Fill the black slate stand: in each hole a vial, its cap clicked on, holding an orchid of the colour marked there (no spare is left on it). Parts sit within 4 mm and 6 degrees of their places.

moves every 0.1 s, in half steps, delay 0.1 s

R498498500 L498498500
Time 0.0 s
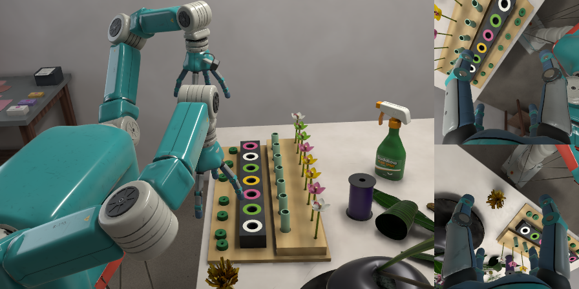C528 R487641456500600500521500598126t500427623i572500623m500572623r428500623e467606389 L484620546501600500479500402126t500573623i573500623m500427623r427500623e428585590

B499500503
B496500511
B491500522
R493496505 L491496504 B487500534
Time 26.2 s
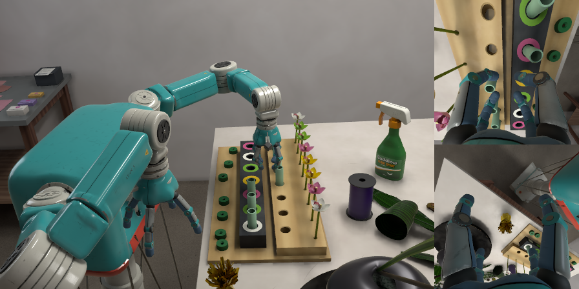C528 R466640429500600500519500598126t500427623i572500623m500572623r428500623e435610367 L530683554500600500426500432040t500526623i526500623m500473622r474500623e497635619

L530522523
L512516511
hold
hold
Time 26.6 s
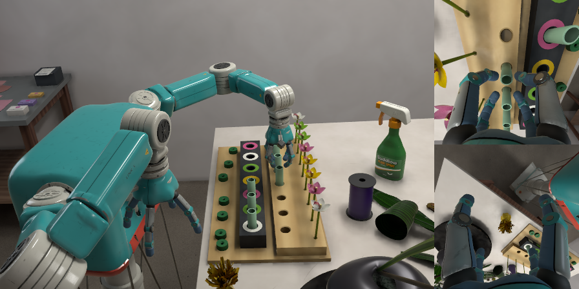C528 R466640429500600500519500598126t500427623i572500623m500572623r428500623e435610367 L538687560500600500426500432040t500527623i526500623m500473622r474500623e497637620

hold
hold
L498520500t500497500i496500500m500503500r504500500
L498540500t500496500
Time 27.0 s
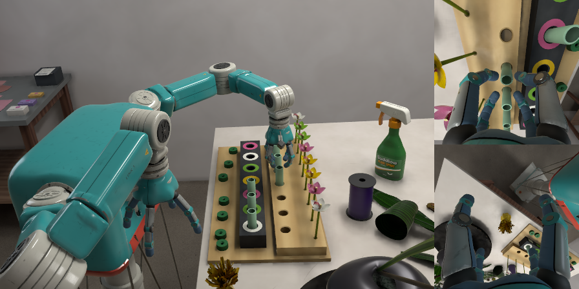C528 R466640429500600500519500598126t500427623i572500623m500572623r428500623e435610367 L538687560500600500426501432040t500527623i526500623m500473622r474500623e497637620

L498538500i496500500r504500500
L498524500t500496500i496500500m500503500r505500500
L498510502498498500500t500496500i496500500m500503500
Li496500500m500503500r505500500
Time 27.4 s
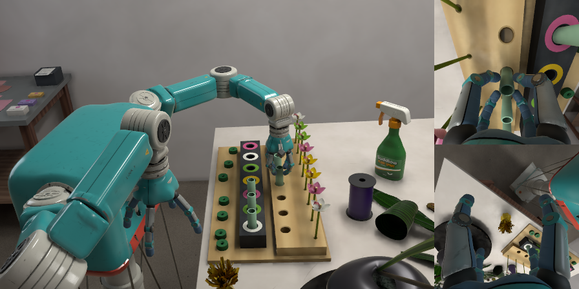C528 R466640429500600500519500598126t500427623i572500623m500572623r428500623e435610367 L538695560500600500426501432033t500522623i522500623m500476622r478500623e497640620

L498496500500500500500t500496500i495500500m500503500r505500500
L498492500t500496500i495500500m500503500r505500500
L500466500i495500500m500503501r505500500
L496438501t500501501i500500499m500503501r500500499
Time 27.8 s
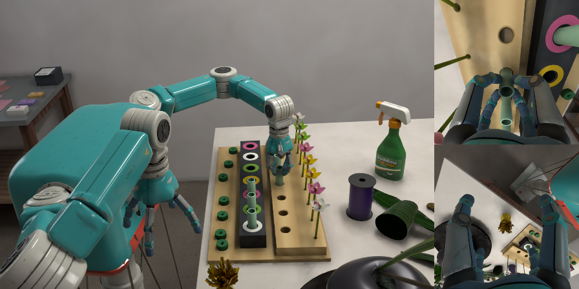C528 R466640429500600500519500598126t500427623i572500623m500572623r428500623e435610367 L537695560500600500427500432025t500518623i518500623m500479622r482500623e497640620

L473428502t500501500i501500499m500504500r500500499
L448434503t500501500m500505500
L423458503m500506500
L409486504t500495498i494500497m500505497r506500497
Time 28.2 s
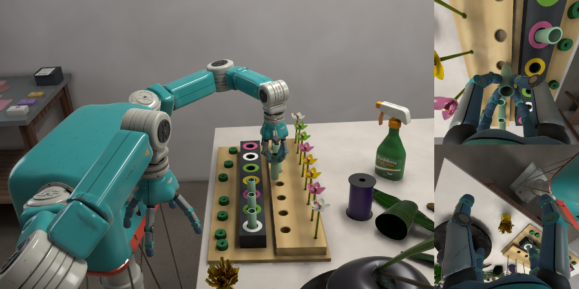C528 R466640429500600500519500598126t500427623i572500623m500572623r428500623e435610367 L532681560500600500427500432023t500519623i519500623m500483623r482500623e494634622

L419504504t500490496i487500495m500511494r512500495
L444510504t500487494i483500492m500515491r517500492
L471508502i485500493
hold
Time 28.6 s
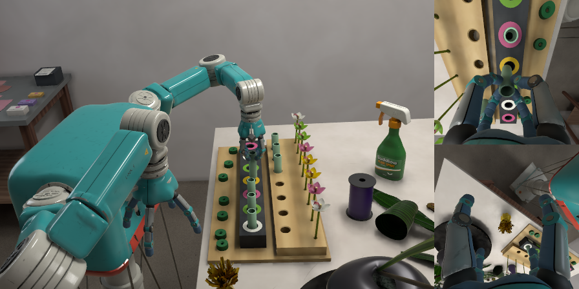C528 R466640429500600500519500598126t500427623i572500623m500572623r428500623e435610367 L516681561501600500427500432019t500517623i517500622m500485623r484500622e489632628

hold
hold
L500508502496500501500
L500520502494500501500
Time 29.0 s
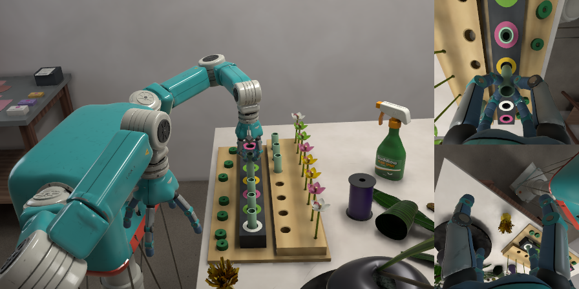C528 R466640429500600500519500598126t500427623i572500623m500572623r428500623e435610367 L515682561500600500427500432019t500517623i517500622m500485623r484500622e488632629

L499540504
L500552502498500500500
L500544500
L498528500
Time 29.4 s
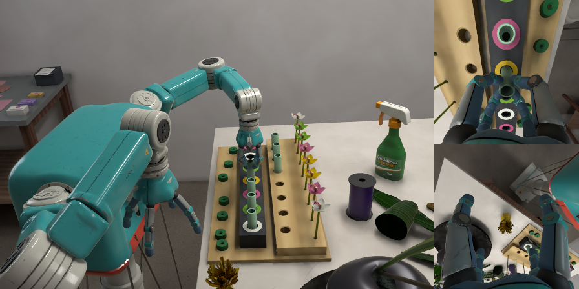C528 R466640429500600500519500598126t500427623i572500623m500572623r428500623e435610367 L515690561500600496427497432019t500517623i517500622m500485622r484500622e487636630

L498512500
hold
hold
hold
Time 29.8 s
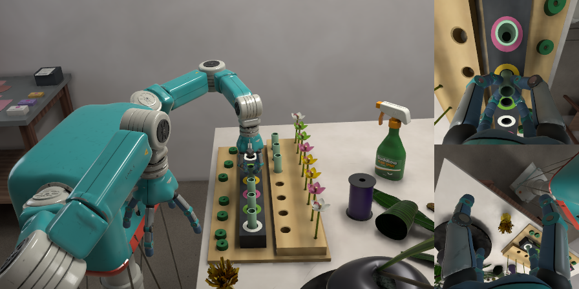C528 R466640429500600500519500598126t500427623i572500623m500572623r428500623e435610367 L515694561500600496427497432019t500517623i517500622m500485622r484500622e487637630

Lt500494498i492500497m500507497r508500497
Lt500499500i499500500m500501500r501500500
L498500502t500502500i501500500m500499500r499500500
L498498502t500503500i503500500m500497500r497500500
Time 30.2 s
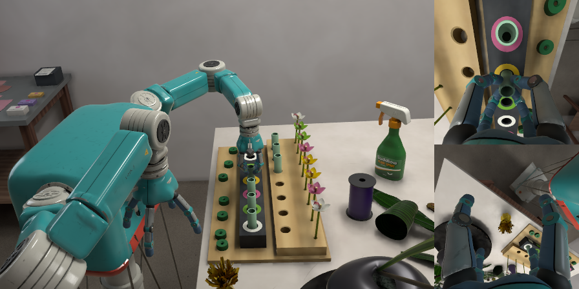C528 R466640429500600500519500598126t500427623i572500623m500572623r428500623e435610367 L515693561500600496427497432020t500518623i517500622m500484623r484500623e487637630

L500496500t500504500i504500500m500496500r496500500
L500492500t500507500i508500500m500491500r491500500
L498478500
L500462502
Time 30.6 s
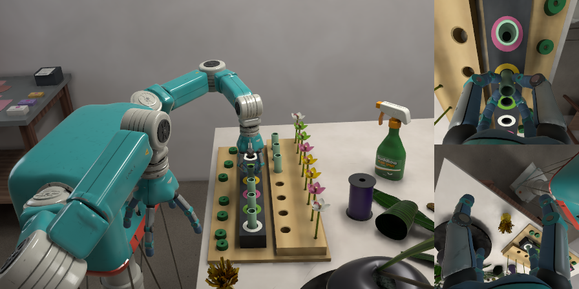C528 R466640429500600500519500598126t500427623i572500623m500572623r428500623e435610367 L515693561500600496427497432029t500523623i522500623m500480623r479500623e487637630

L515452514502500500500e495470503
L535454528m500498500e493470503
L554470543502500500500e493488505
L568488554e495498503
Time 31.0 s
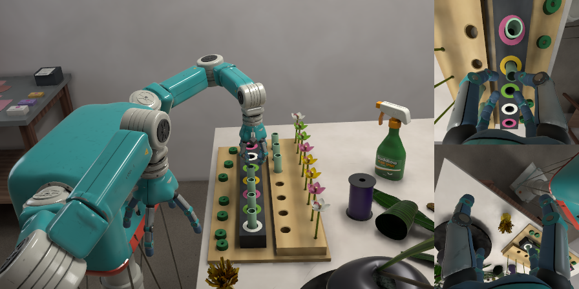C528 R466640429500600500519500598126t500427623i572500623m500572623r428500623e435610367 L519684564500600497427498432039t500526623i526500623m500474623r474500623e486632631

L573498558502500498500
L568502554
L549512538502500498500
L528522523
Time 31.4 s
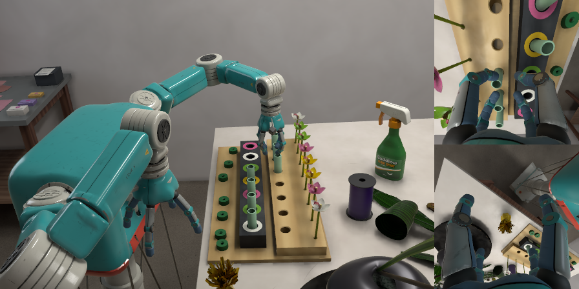C528 R466640429500600500519500598126t500427623i572500623m500572623r428500623e435610367 L534684576500600499427499432040t500526623i526500623m500473623r473500623e486632631

L512516511
hold
hold
hold
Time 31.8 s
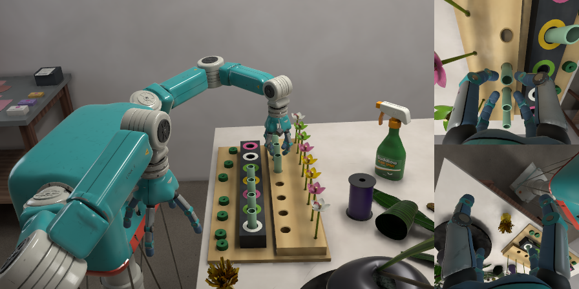C528 R466640429500600500519500598126t500427623i572500623m500572623r428500623e435610367 L539687579500600500427500432040t500526623i526500623m500473623r473500623e486634631

hold
L498518500t500495499i497500500m500503500r504500500
L498538500t500495499i496500500m500504500
L498536502t500495500m500504500r504500500
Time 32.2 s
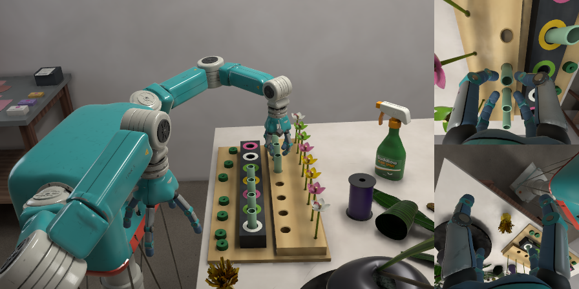C528 R466640429500600500519500598126t500427623i572500623m500572623r428500623e435610367 L538689579500600500427500432038t500525623i526500623m500474623r474500623e486635631

L498524502t500496500i496500500m500504500r505500500
L498510500t500496500i496500500m500504500
Lt500496500m500504500r505500500
Lt500496500i496500500m500504500r505500500
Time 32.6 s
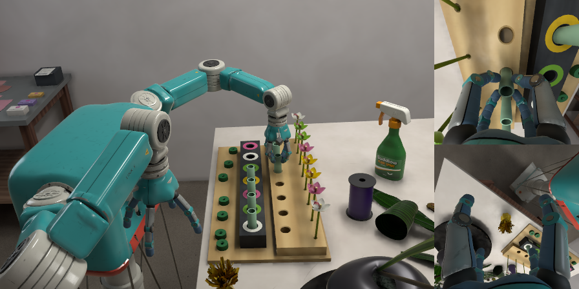C528 R466640429500600500519500598126t500427623i572500623m500572623r428500623e435610367 L538695579500600500427500432028t500519623i521500623m500478623r479500623e487637631

L500492502t500496500i496500500m500504500r505500500
L498468502t500496500i496500500m500505500r505500500
L494440501t500499500i500500501m500501500r501500500
L473428500t500496497i494500497m500507496r507500496
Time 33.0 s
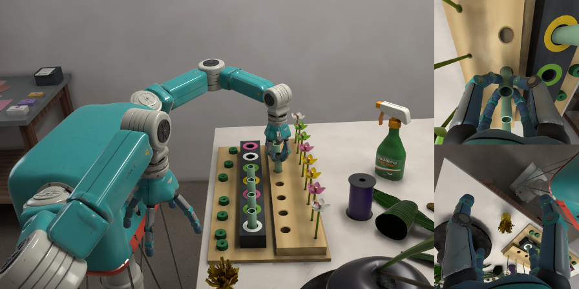C528 R466640429500600500519500598126t500427623i572500623m500572623r428500623e435610367 L538692579500600500427500432022t500516623i518500623m500481624r483500624e486636631

L451434501t500491495i487500494m500513493r513500493
L423458503t500489494i483500491m500517491r517500491
L409486504502500500500i485500492r516500492
L419504504m500515493
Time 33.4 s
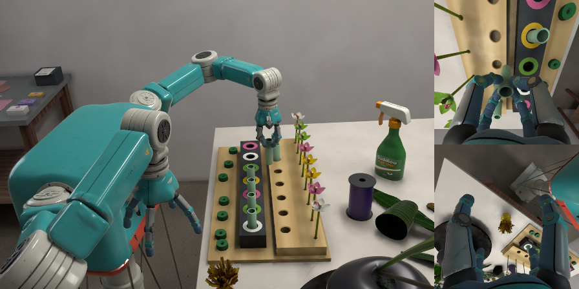C528 R466640429500600500519500598126t500427623i572500623m500572623r428500623e435610367 L529680579501600500427500432019t500515622i517500623m500482622r484500623e480629635

L444510502500500502500
L471508500
hold
hold
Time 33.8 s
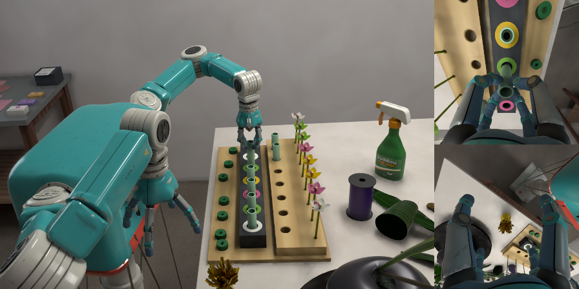C528 R466640429500600500519500598126t500427623i572500623m500572623r428500623e435610367 L516681580500600500427500432019t500515622i517500622m500483622r484500623e473627639

hold
L498506502
L497518503498500498500
L498538502
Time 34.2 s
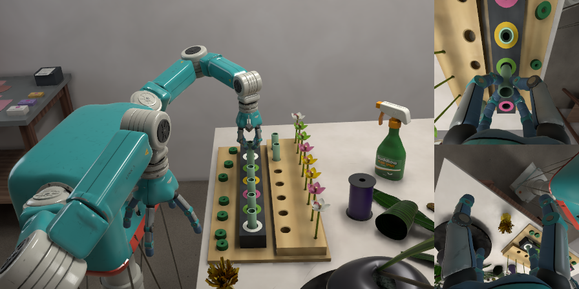C528 R466640429500600500519500598126t500427623i572500623m500572623r428500623e435610367 L516682580500600500427500432019t500515622i517500622m500483622r484500623e473627639

L500552502
L500546500
L498528500
L498512500
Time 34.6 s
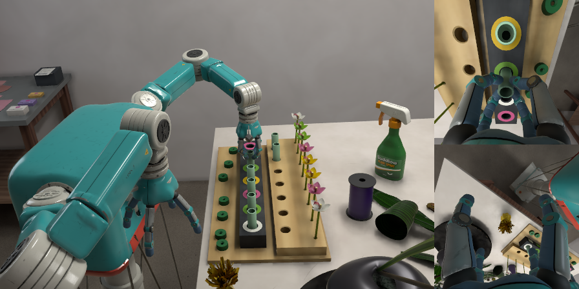C528 R466640429500600500519500598126t500427623i572500623m500572623r428500623e435610367 L516692580501600499427500432019t500515622i517500622m500483622r484500623e473630640

hold
L498500502
hold
Lt500492496i489500495m500511495r512500494
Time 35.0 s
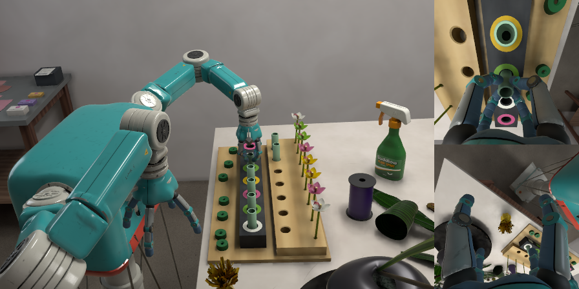C528 R466640429500600500519500598126t500427623i572500623m500572623r428500623e435610367 L516693580501600499427500432019t500515622i517500622m500483622r484500623e473631640

Lt500497499i496500499m500504499r504500499
L500498502t500501500i501500500m500499500r499500500
Lt500502500i502500500m500498500r498500500
Lt500503500i503500500m500497500r497500500
L498496500t500504500i504500500m500496500r496500500
L498490500t500509500i508500500m500493500r491500500
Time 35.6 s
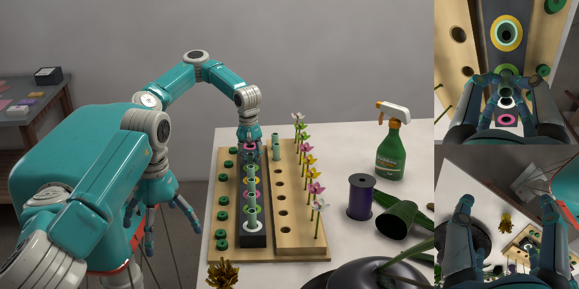C528 R466640429500600500519500598126t500427623i572500623m500572623r428500623e435610367 L516694580501600499427500432025t500518623i520500623m500480623r482500623e473631640

L498476500i506500500
L502462502
L517454514
L535454528
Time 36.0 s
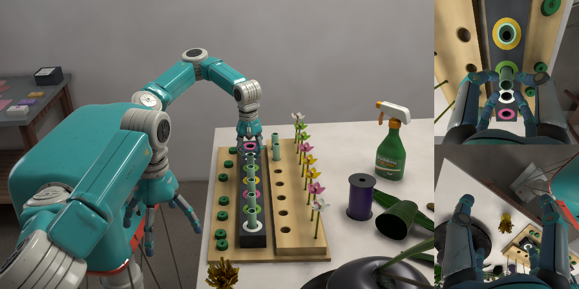C528 R466640429500600500519500598126t500427623i572500623m500572623r428500623e435610367 L516688581501600499427500432039t500526623i526500623m500474623r474500623e473629640

L556470543e503490497
L570490555
L573498558
L568502554
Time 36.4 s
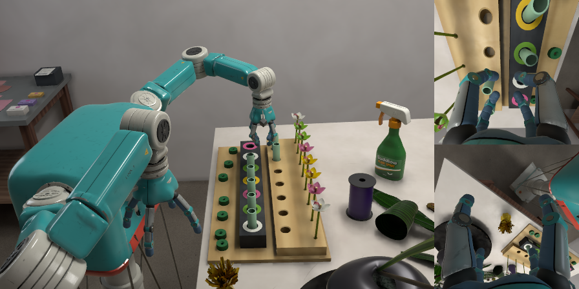C528 R466640429500600500519500598126t500427623i572500623m500572623r428500623e435610367 L529683591500600499427500432040t500526623i526500623m500473623r473500623e473627639

L548512540502500500500
L528522523
L512516511
hold
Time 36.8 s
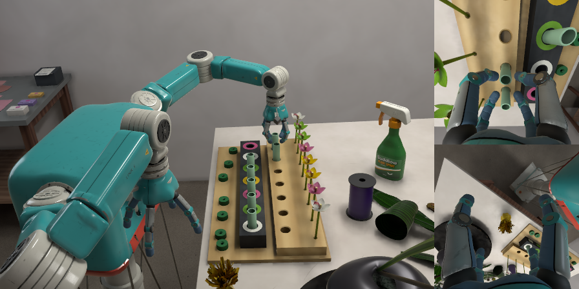C528 R466640429500600500519500598126t500427623i572500623m500572623r428500623e435610367 L539687598500600500427500432040t500526623i526500623m500473623r473500623e477631637

hold
hold
hold
L500518500t500497500i497500500m500503500r504500500
